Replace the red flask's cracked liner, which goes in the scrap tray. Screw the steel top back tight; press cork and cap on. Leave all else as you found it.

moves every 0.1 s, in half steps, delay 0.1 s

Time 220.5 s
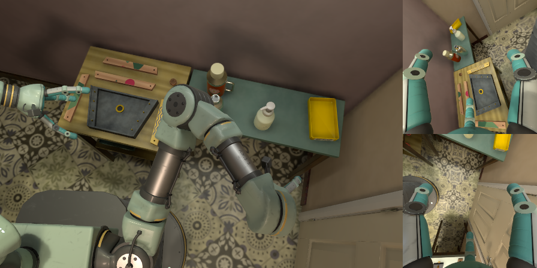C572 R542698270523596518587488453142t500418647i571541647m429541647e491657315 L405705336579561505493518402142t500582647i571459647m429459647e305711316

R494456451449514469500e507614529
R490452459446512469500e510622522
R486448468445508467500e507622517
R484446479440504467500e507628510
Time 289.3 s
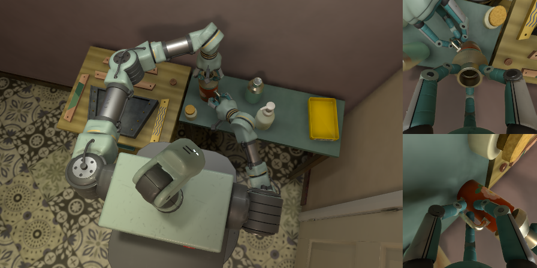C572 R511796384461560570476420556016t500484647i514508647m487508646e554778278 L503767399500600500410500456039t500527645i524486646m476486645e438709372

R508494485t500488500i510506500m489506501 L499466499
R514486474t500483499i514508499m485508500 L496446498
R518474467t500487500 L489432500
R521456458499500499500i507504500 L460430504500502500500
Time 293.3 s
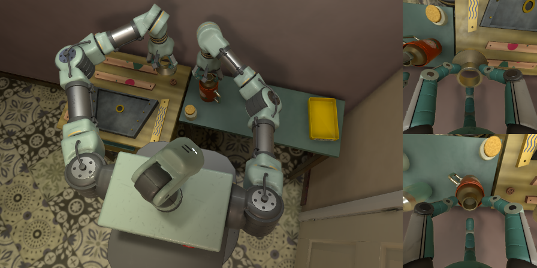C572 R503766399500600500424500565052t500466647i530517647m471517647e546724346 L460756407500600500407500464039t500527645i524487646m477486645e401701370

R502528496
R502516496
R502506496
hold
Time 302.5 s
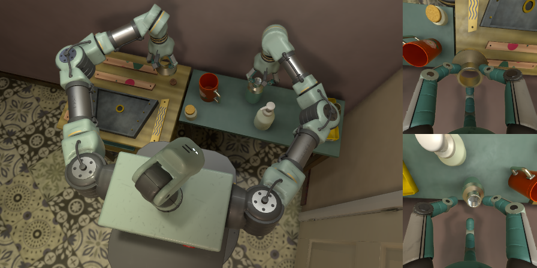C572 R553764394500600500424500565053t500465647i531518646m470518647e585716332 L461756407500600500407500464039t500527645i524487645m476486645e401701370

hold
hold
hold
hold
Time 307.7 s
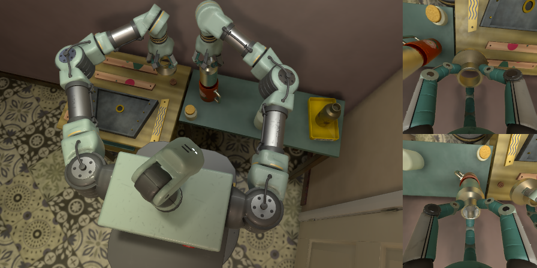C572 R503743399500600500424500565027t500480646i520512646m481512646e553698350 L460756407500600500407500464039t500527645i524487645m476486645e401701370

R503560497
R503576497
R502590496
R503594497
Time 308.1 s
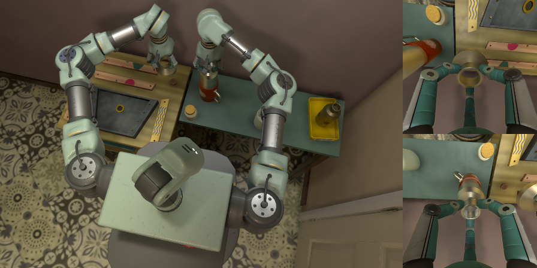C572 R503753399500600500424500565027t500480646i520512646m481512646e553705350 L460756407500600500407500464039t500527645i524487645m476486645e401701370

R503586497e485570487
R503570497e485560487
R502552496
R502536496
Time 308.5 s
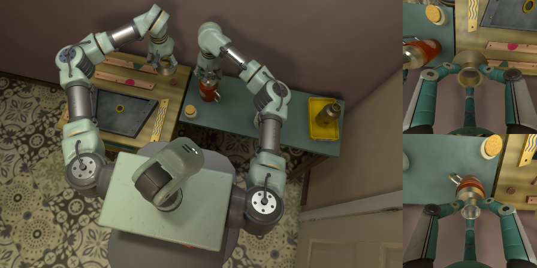C572 R504768399500600500424500565027t500480646i520512646m481512646e551716347 L460756407500600500407500464039t500527645i524487645m476486645e401701370

hold
hold
hold
hold
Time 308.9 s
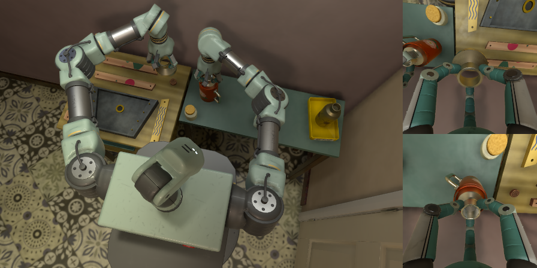C572 R504773399500600500424500565027t500480646i520512646m481512646e551720346 L460756407500600500407500464039t500527645i524487645m476486645e401701370

R502500496t500516493i480488489m520488489
Rt500500501i499500500m501500500
Rt500499500i501501500m499501500
Rt500498500i502501500m498501500
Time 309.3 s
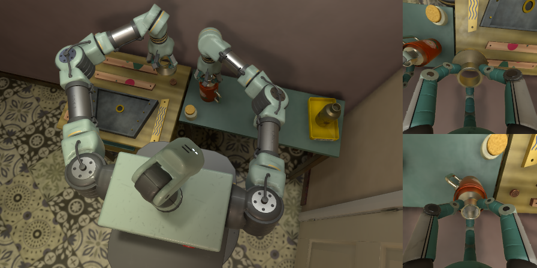C572 R504772399500600500424500565029t500479646i520512646m481512646e551720346 L460756407500600500407500464039t500527645i524487645m476486645e401701370

Rt500497499i502501500m498501500
Rt500491500i506503500m494503500
Rt500491500i507504500m493504500
R500496497i505502500m495503500
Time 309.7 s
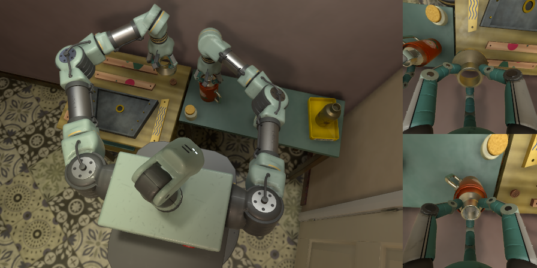C572 R504773399500600500424500565037t500474646i524514646m477514646e551720346 L460756407500600499407500464039t500527645i524487645m476486645e401701370

Rm497501500
hold
hold
hold
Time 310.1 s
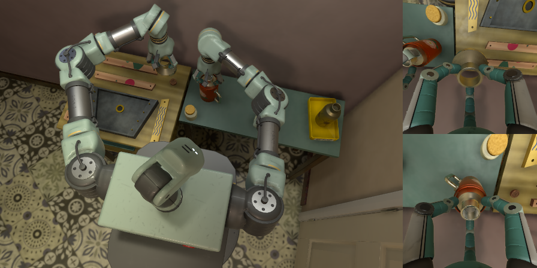C572 R504773399500600500424500565049t500468646i528516646m472516646e551720346 L460756407500600500407500464039t500527645i524487645m476486645e401701370

hold
hold
R503488497
R503474497
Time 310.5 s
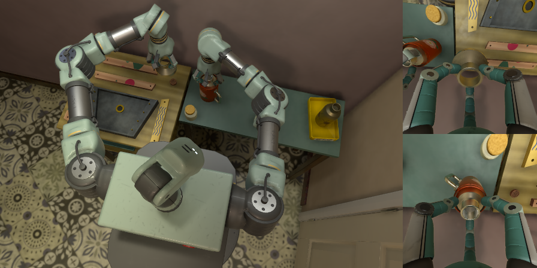C572 R504773399500600500424500565049t500467646i528516646m472516646e551720346 L460756407500600500407500464039t500527645i524487645m476486645e401701370

R506460492506502503500 L504490496
R513454479514506509500 L512480495
R523464463523512516500 L534470490
R536482447532516522500 L564464484
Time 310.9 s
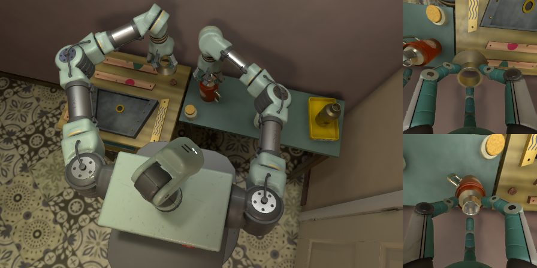C572 R504768398499600503425497566049t500467646i528516646m472516646e554718346 L461755407500600499407500464039t500527645i524487645m476486645e401701370

R540504438534516525500 L593466479503498500500
R540520435537516528500 L614474476501496501500
R539528436536516530500 L625484473500496500500
R536534439534516531500e578602387 L628494473500496500500
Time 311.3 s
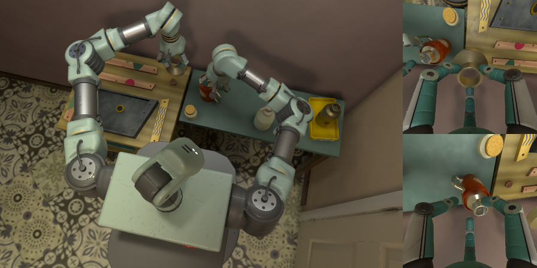C572 R510768390487597522433475570049t500467646i528516646m472516646e572726336 L474750405500600500407500463039t500527645i524487645m476486645e411698373

R535540443534516531500e567602375 L625506473
R533546447533516532500 L616518474501496499500
R530552453533516532500 L594528478
R525558460534516534500 L566532485
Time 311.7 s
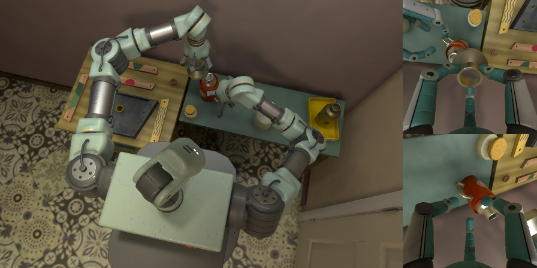C572 R515774382473587542446450568049t500467646i528516646m472516646e585742316 L495751401500600500408500461039t500527645i524487645m476486645e430699374

R517562471533514532500 L536526491
R506564486533512532500 L514516495i465522474m532522478
R499554499529510528500 L503504497
R493542504522508521500
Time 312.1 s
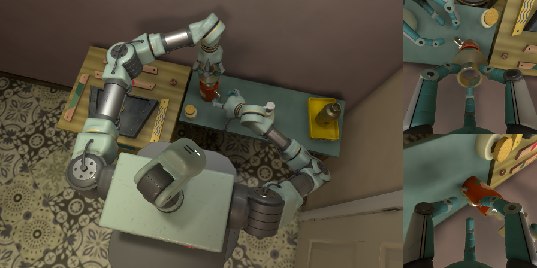C572 R518784377462571559464430561049t500467646i528516646m472516646e589756293 L504756399500600500408500461039t500527645i524487645m476486645e438702373

R494526505514506515500
hold
hold
hold
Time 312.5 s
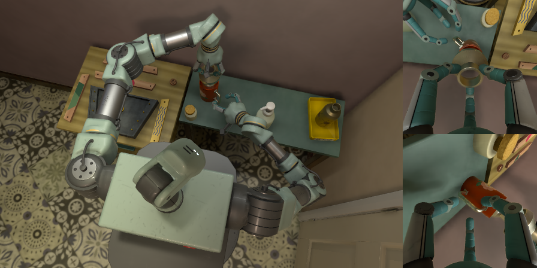C572 R518790378458561567473421555049t500467646i528516646m472516646e587761284 L504756399500600500408500461039t500528645i524487645m476487645e438702373

hold
hold
hold
L496496498
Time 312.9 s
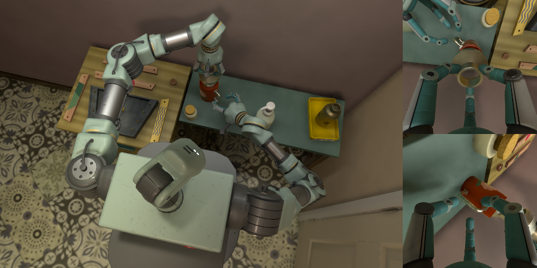C572 R518790378458560568474420555049t500467646i528516646m472516646e587761284 L504756399500600500408500461039t500528645i524487645m476487645e438702373

R496498498 L493496498
hold
hold
hold
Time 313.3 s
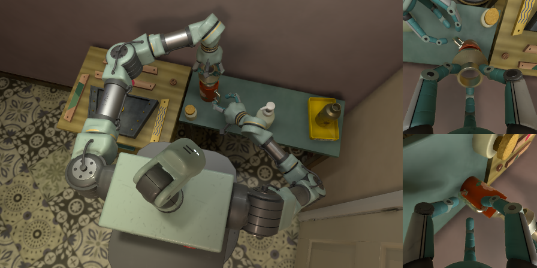C572 R517790378458560568474420555049t500467646i528516646m472516646e587761284 L503756399500600500408500461039t500528645i524487645m476487645e437702373

hold
R493504504500502500500 L499508499
R487512509500504500500 L501520499
R480524516500506500500 L501536499499500501500
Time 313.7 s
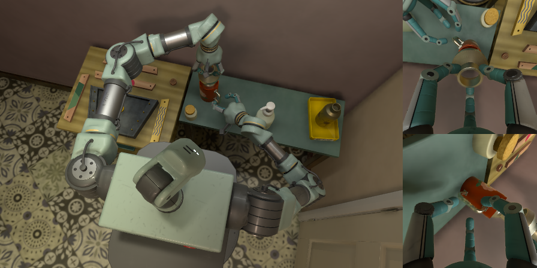C572 R517790378458560568474420555049t500467646i528516646m472516646e586762284 L503756399500600500408500461039t500528645i524487645m476487645e437702373

R474528522501508499500 L500544497
R471524522 L499544499
R472514520 L496538498
R481506512500502500500 L496524498
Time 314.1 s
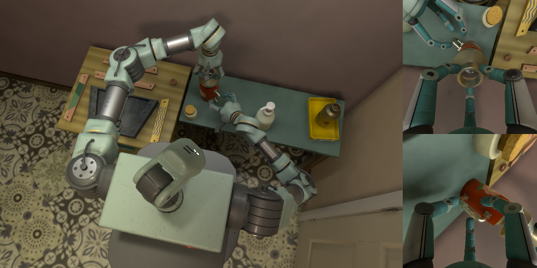C572 R513795382461560569476420555049t500467646i528516646m472516646e579766286 L504764399500600499408500461039t500528645i524487645m476487645e439708372

hold
hold
hold
hold
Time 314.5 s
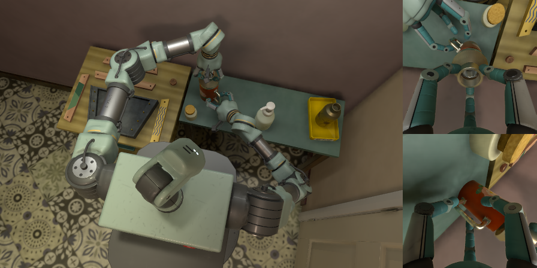C572 R512796383461560570476420556049t500467646i528516646m472516646e577767287 L503767399500600500408500461039t500528645i524487645m476487645e439709372

R496498501t500507500i493496500m507496500 L497500497
R493498504t500511500i490495500m510494500 L499502496
R490496507t500511500i490495500m510494500 L499504496
R490496507t500511500i490495500m510494500 L499504499
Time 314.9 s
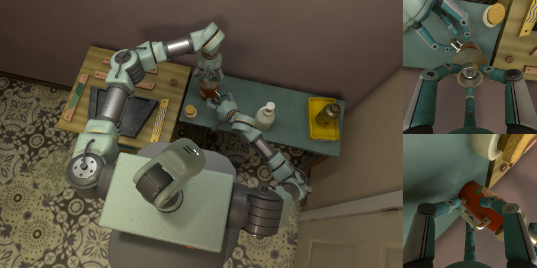C572 R511796384461560570477420556038t500473646i524513647m477514647e577767287 L503767399500600500408500461039t500528645i524487645m476487645e439709372

Rt500507498i490494496m510494496 L499504499
R496498501t500501500i498499500m502499500 L499504499
R497498500t500505498i493496497m508496497
Rt500515493i482489489m518489489
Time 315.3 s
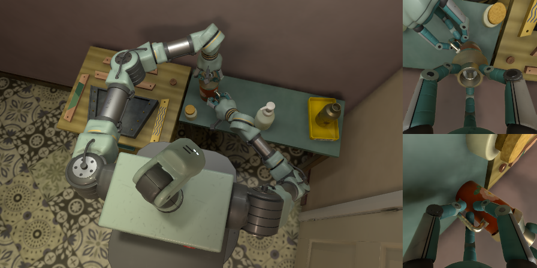C572 R510796385461560570476420556015t500483645i513508645m487507645e576767288 L503768399500600500408500461039t500528645i524487645m476487645e439710372

Rt500501500i499499500m502499500
Rt500506497i491495495m509495495
Rt500494504i507505505m492505505
hold
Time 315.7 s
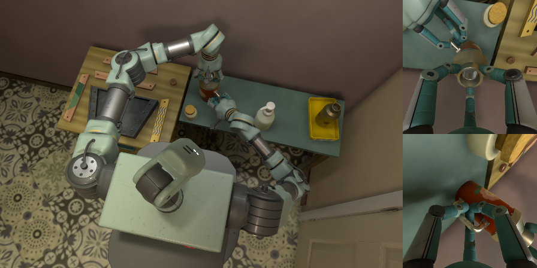C572 R510796385461560570476420556002t500489643i507503642m493503643e576767288 L503769399500600500408500461039t500528645i524487645m476487645e439710371

hold
hold
L497500497501494499500
L497504497501482499500
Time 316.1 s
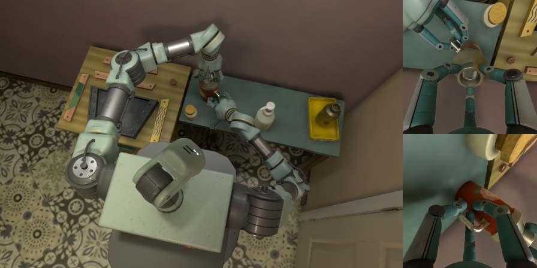C572 R510796385461560570476420556014t500485647i513507646m486507647e576767288 L504769399500600500408500461039t500528645i524487645m476487645e439710371

L496506498500478500500
L497506497
L499504499500506500500
L499504499500534500500
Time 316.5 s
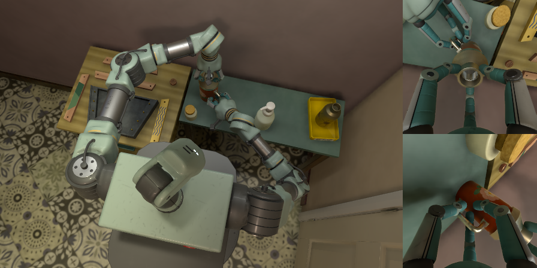C572 R510796385461560570476420556015t500484647i513508647m486508647e576767288 L503769399500600500412500452039t500528645i524487645m476487645e439711371

L499504499500570500500i466523474
L499504499500604500500
L499504499500628500500
L497504497500642500500
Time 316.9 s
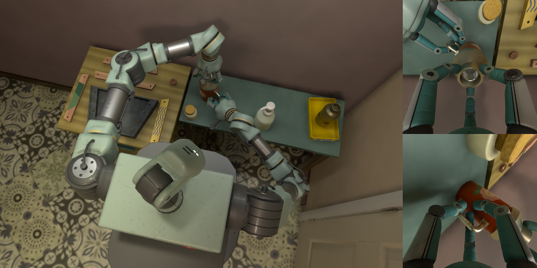C572 R510796385461560570476420556015t500484647i513508647m486508647e576767288 L503770399500600500402500481039t500528645i523487645m476487645e439709372

L497504497500646500500
L497504497499646499500
L497504497499646499500
L499504499499646499500e504486502
